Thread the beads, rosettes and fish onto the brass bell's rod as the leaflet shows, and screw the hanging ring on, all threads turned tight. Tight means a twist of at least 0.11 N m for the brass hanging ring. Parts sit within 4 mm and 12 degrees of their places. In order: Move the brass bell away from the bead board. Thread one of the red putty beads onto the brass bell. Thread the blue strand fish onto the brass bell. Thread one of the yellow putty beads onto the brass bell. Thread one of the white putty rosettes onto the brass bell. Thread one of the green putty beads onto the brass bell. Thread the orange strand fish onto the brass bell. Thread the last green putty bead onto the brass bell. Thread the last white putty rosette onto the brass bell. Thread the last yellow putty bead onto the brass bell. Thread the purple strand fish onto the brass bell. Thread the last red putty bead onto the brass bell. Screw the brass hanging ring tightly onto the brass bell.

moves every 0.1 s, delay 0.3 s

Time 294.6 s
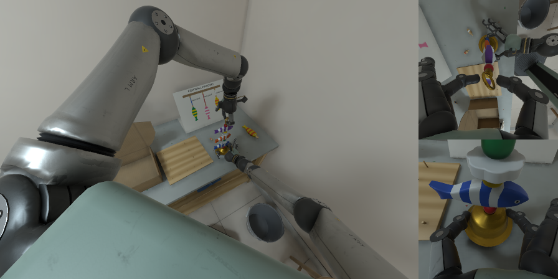C552 R521695382458549576584489553064t500458646i523603628m500539647r477603628e573614269 L520630384499600500529500404037t500528630i523402633m500473631r477400631e468524338 E523552

L500499499500488500500t500499499
L499499499500475500500t500499499
L499499499500460500500
L500499499500451500500e496520507
L500500498500446500500
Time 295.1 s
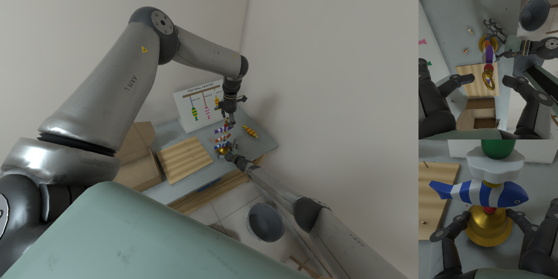C552 R521695382458549576584489553064t500458646i523603628m500539647r477603628e573614269 L520630384499600500541500409046t500533629i523398629m500469631r477397629e467526339 E523552

L499500499500444501500
L499500498500445501500
L500499498500444500500
L500499498500444500500
L500500499500444501500e502506500
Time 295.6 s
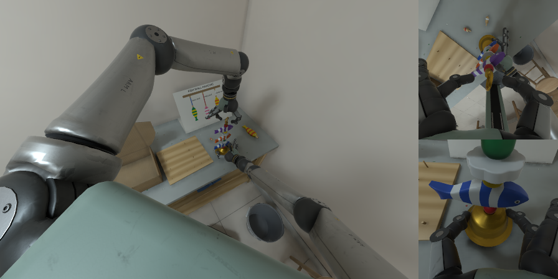C552 R521696382458549576584489553064t500458646i523603628m500539647r477603628e573614269 L520630384500600499599500483046t500533629i523398629m500469631r477397629e464534342 E523552

L500500499501445501500e504500499
L501499498501445500500e502501500
L500499499500444500500e502502500
L500500499500443500500e503503500
L501499499500443500500e504500499
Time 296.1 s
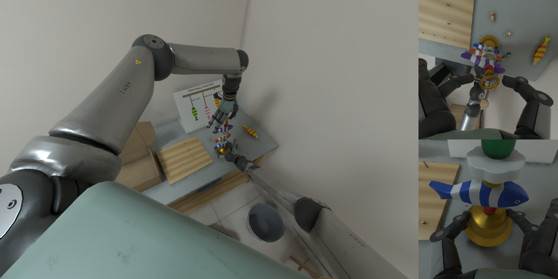C552 R521695382458549576584489553063t500458646i523603628m500539647r477603628e573614269 L520630384500600500563500578046t500533629i523398629m500469631r477397629e462537342 E523552

L500499498500444500500e505500499
L501499498500444500500e504500499
L500499499500443500500e504500499
L500500499500444500500e506501499
L500500499500443500500e505504500
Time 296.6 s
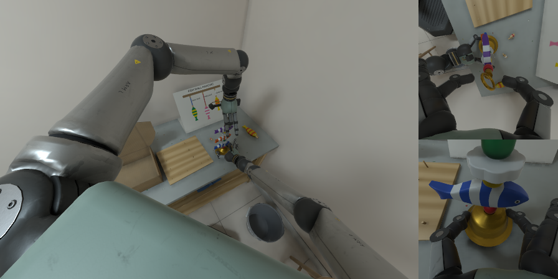C552 R521695382458549576584489553064t500458646i523603628m500539647r477603628e573614269 L521630384501600500471500596046t500533629i523398629m500469631r477397629e462537342 E523552

L500499500500443500500e505500499
L499499500500443500500e505500499
L500499499500444500500e505504500
L500499499500444500500e506501499
L499500500500444500500e505500499
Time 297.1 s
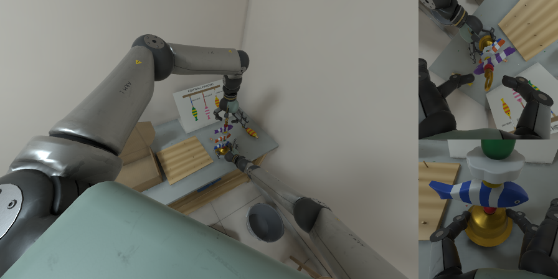C552 R521695382458549576584489553064t500458646i523603628m500539647r477603628e573614269 L521630384500600500400500509046t500533629i523398629m500469631r477397629e463536342 E523552

L499499499500443500500e504504500
L499499499500443500500e504504500
L499500499500445501500
L500499499501447500500e503509501
L500500498501455500500
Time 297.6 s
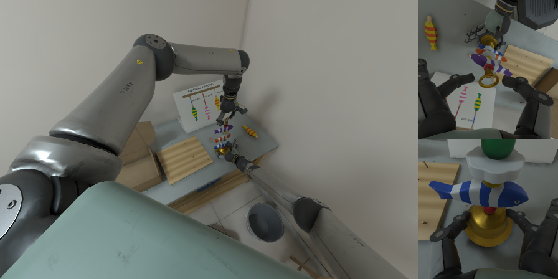C552 R521696382458549576584489553064t500458646i523603628m500539647r477603628e573614269 L521630384500600500445500417046t500533629i523398629m500469631r477397629e463537342 E523552

L499499499500469500500
L499500499500482500500
hold
hold
hold
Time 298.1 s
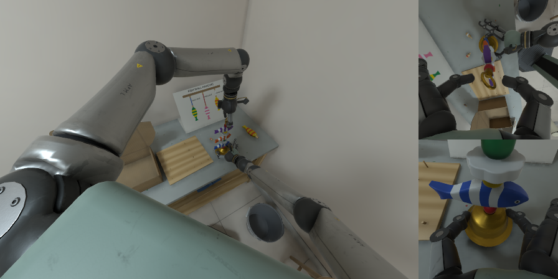C552 R521696382458549576584489553064t500458646i523603628m500539647r477603628e573614269 L521630385500600500521500402046t500533629i523398629m500469631r477397629e463541343 E523552

Lt500498500m500504500
Lt500497500m500505500
Lt500497500m500505500
Lt500495500m500505500
Lt500494500m500505500
Lm500505500
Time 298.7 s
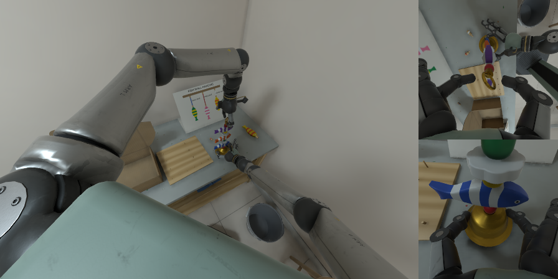C552 R521696382458549576584489553064t500458646i523603628m500539647r477603628e573614269 L521630385499600500524500403041t500531629i523398629m500473631r477397629e463541343 E523552

Lt500496500m500505500
Lt500497500m500505500
Lt500497500m500505500
Lt500496500m500505500
Lt500496500m500505500
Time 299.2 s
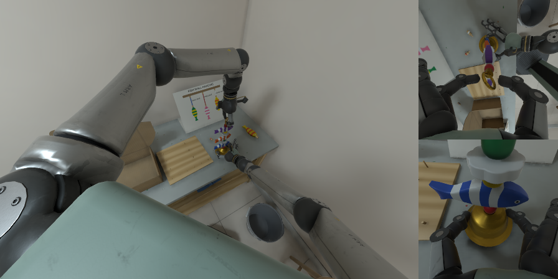C552 R521696382458549576584489553064t500458646i523603628m500539647r477603628e573614269 L521630385499600500523500403029t500526629i523398629m500479631r477397629e463541343 E523552

Lt500496499m500505500
Lt500496499m500505500
Lt500495500m500505500
Lt500496500m500505500
Lt500495500m500501500
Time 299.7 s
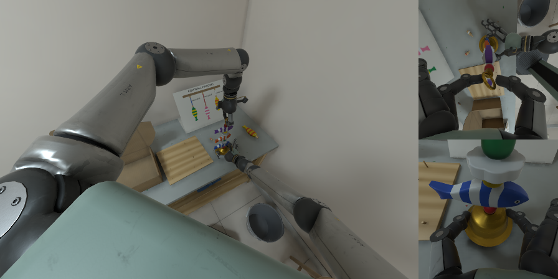C552 R521696382458549576584489553064t500458646i523603628m500539647r477603628e573614269 L521630385499600500523500403016t500520629i523398629m500487631r477397629e463541343 E523552

Lt500498498i500500501m500505497
Lt500494495i500503503m500512492r500503503
Lt500493494i500506505m500514490r500507506
Lt500495496i500506505m500508495r500507506
Lt500493498i500506505m500507498r500507505
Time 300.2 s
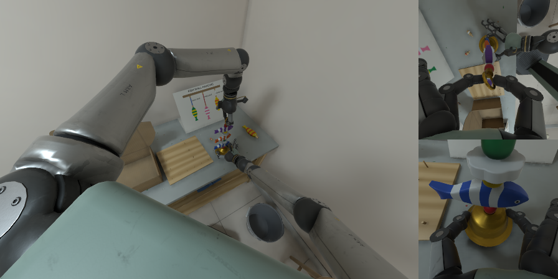C552 R521696382458549576584489553064t500458646i523603628m500539647r477603628e573614269 L521630385499600500523500403008t500516629i523397629m500491631r477397629e463541343 E523552

Lt500492497i500506505m500508497r500507505
Lt500501502i500494495m500496505r500493494
Lt500498502m500497504
Lt500496501
Lt500495501
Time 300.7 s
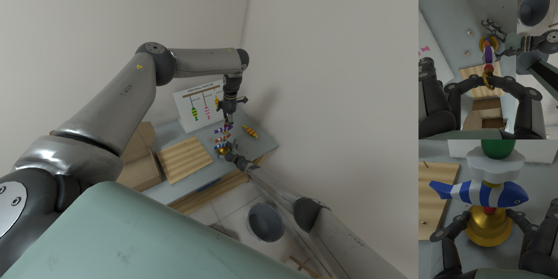C552 R521696382458549576584489553064t500458646i523603628m500539647r477603628e573614269 L521630384499600500523500403000t500512627i523406636m500499627r477407637e463541343 E523552

Lt500495501
R500499499500500500500 L500500499t500495500
L499500499t500497498i500501501m500507496r500501501
Lt500493494i500505504m500514491r500504503
L499500499t500490492i500506505m500518487r500506505
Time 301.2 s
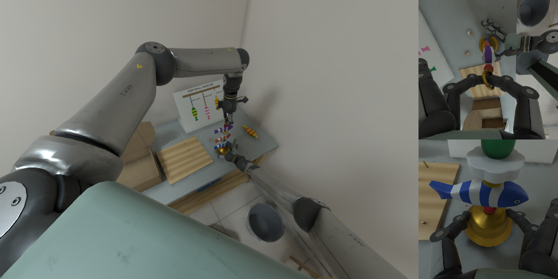C552 R521695382458549576584489553063t500458646i523603628m500539647r477603628e573614269 L521629385499600500523500403000t500509629i523398629m500495631r477398630e463540343 E523552

Li500506505r500506505
L499499499500504500500t500494496i500506505m500510493r500506505
L499499499500511500500t500499498i500506505m500504497r500506505
L500499499500523500500t500500499i500507505m500503498r500507505
L500499498500538500500t500496497i500504503m500508495r500504503
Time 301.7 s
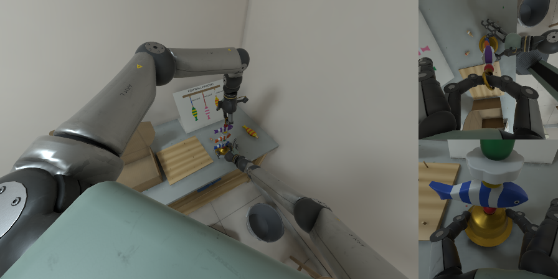C552 R521695382458549576584490553063t500458646i523603628m500539647r477603628e573614269 L521630384499600500521500402000t500508628i523404635m500497630r477404635e463540343 E523552

L500499498500549500500t500495497
L500499498500554499500t500493496i500502501m500511493e505487497
L500499498500555499500t500492495i500501501m500512492
L499499498500556500500t500490495m500514491r500501500
L500499499500556500500t500490494i500502501m500516489
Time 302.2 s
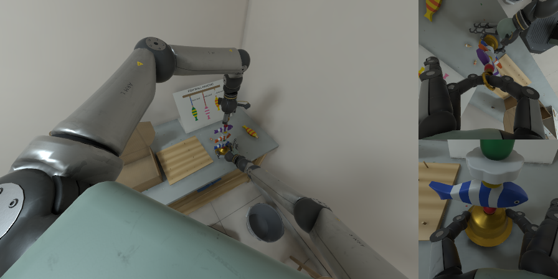C552 R521695382458549576584490553063t500458646i523603628m500539647r477603628e573614269 L521630384499600500459500409000t500510628i523410639m500497629r477411640e463538342 E523552

L500499499500556500500t500489493i500501501m500518487
L499499499500556500500i500501501r500504502
L500499499500555500500i500502501m500517488r500506503e504497498
L500499499500556499500i500500499r500506503
L500499499500556499500r500505503e503501500
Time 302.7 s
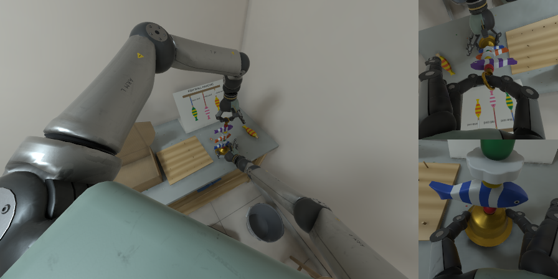C552 R521695382458549576584490553063t500458646i523603628m500539647r477603628e573614269 L521630384500600500400500493000t500509628i523412641m500497629r477412640e465531340 E523552

L500499498500556500500r500505502e503504500
L500500498500556500500
L500499498500556500500e505501499
L500499498500557500500e504503500
L499500499500556500500e504504500
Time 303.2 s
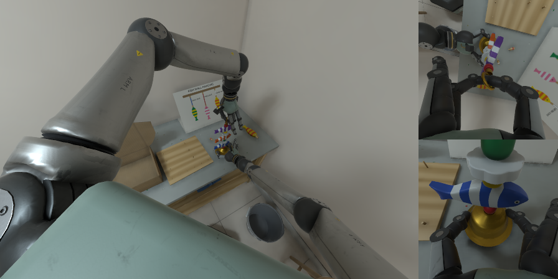C552 R521695382458549576584490553063t500458646i523603628m500539647r477603628e574614269 L521629384501600500454501589000t500508628i523416643m500497629r477422645e465528340 E523552

L500499499500557500500e504504500
L500499498500557500500e504504500
L500500498500556500500e503504500
L500499498500556500500e504502499
L499499499500557500500e505501499
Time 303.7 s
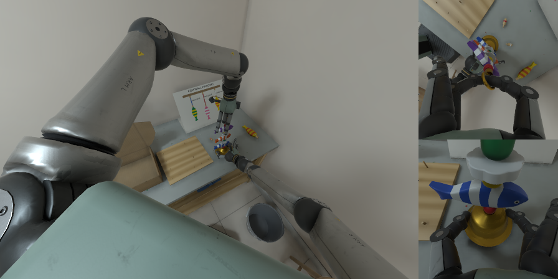C552 R521696382458549576584490553063t500458646i523603628m500539647r477603628e573614269 L521630384500600499557501582000t500508628i523416643m500497629r477422645e465529340 E523552

L500499499500557500500e505502499
L500500499500557500500e503504500
L499499499500556500500e502504500
L499499499500556500500
L500499499500556499500e506495497
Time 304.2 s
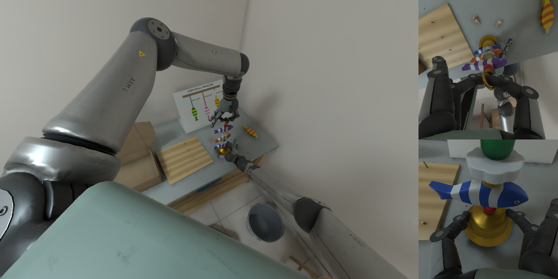C552 R521696382458549576584490553063t500458646i523603628m500539647r477603628e573614269 L521630384499600499599501489000t500508628i523416643m500497629r477422645e466529340 E523552

L500499499500554499500
L500499499500546500500
L500499498500533500500
L499499499500519500500
Lt500490494m500516489r500501500
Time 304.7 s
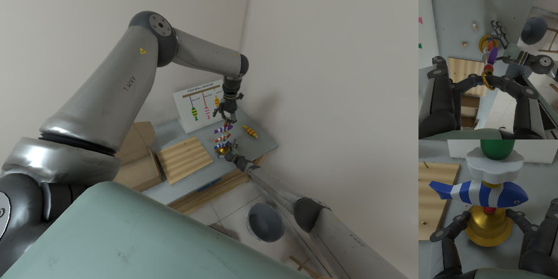C552 R521695382458549576584490553063t500458646i523603628m500539647r477603628e573614269 L521630384499600500545500411000t500508628i523416643m500497629r477422645e468525338 E523552

Lt500494496m500511493r500501501
Lt500496498m500508496
Li500495497
Lt500497498i500492495m500506496r500498499
Lt500506501i500494496m500494499r500489494
Lt500517501i500491494m500480501r500482489
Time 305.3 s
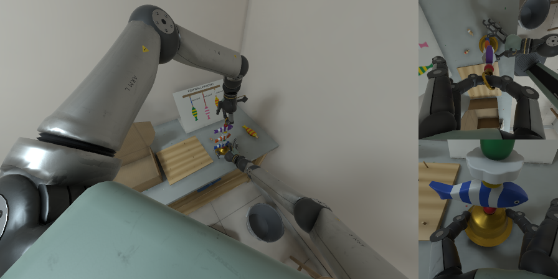C552 R521695382458549576584490553063t500458646i523603628m500539647r477603628e573614269 L521630384499600500529500404000t500509628i523416643m500497630r477423645e469524337 E523552

Lt500521500i500487490m500475501r500482489
Lt500521500m500476501r500487491
Lt500513500i500494495m500487500r500491493
Lt500506501i500496497r500494495
Lt500502501m500499500
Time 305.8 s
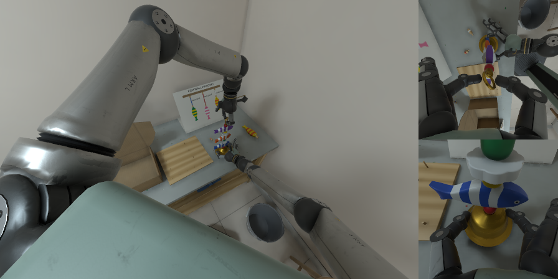C552 R521695382458549576584490553063t500458646i523603628m500539647r477603628e573614269 L520630384499600500529500404035t500527629i523401632m500474631r477403634e468524337 E523552

L500499498501497500500
L500499498501490500500t500499500
L500499499500479500500t500499500i500498498
L499500499500465500500
L499500499500454500500e495519507
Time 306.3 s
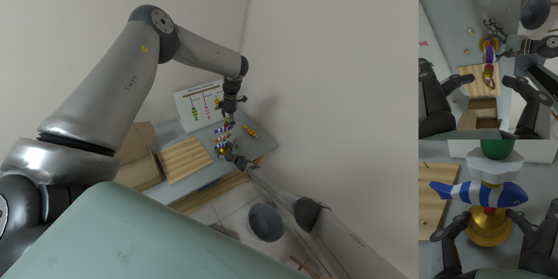C552 R521695382458549576584490553063t500458646i523603628m500539647r477603628e573614269 L520630384499600501533501406046t500533629i523399631m500469631r477397629e468524337 E523552

L499499498500449500500
L499500498500448500500
L500499498500448500500
L500499498500448500500
L499499498500448500500
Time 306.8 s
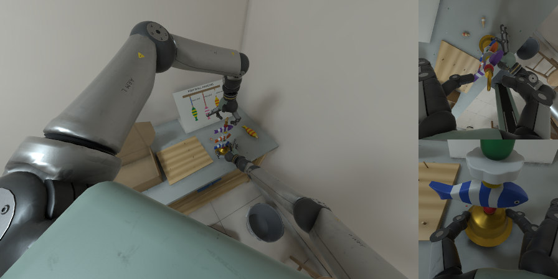C552 R521696382458549576584490553063t500458646i523603628m500539647r477603628e573614269 L520630384500600500594500465046t500532629i523399631m500469631r477397629e465532341 E523552

L500500498500447500500
L500500498500448501500e504503499
L500499498500447501500
L501498498500448500500e505499499
L500500499500449500500
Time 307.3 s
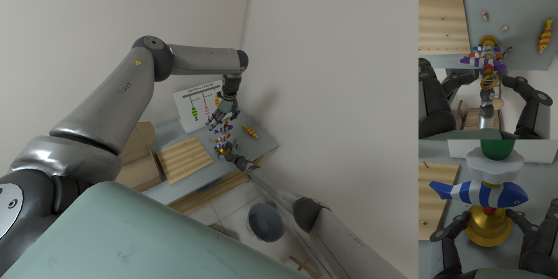C552 R521695382458549576584490553063t500458646i523603628m500539647r477603628e574614269 L520630384500600499580500560046t500532629i523399631m500469631r477397629e463537342 E523552

L499499499501450500500e503501500
L499500498500457500500
L500499498500470500500e505499499
L500500498500482500500
L500498499500493500500
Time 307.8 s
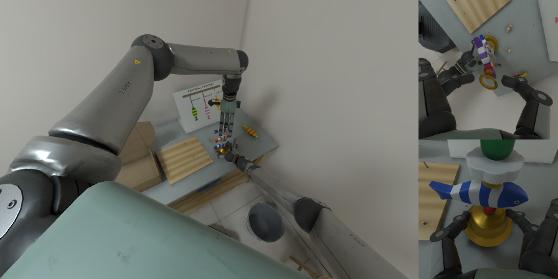C552 R521695382458549576584490553063t500458646i523603628m500539647r477603628e573614269 L520630384501600500506500600046t500532629i523399631m500469631r477397629e462537342 E523552

hold
hold
hold
R500502499
R500504499
R500504498
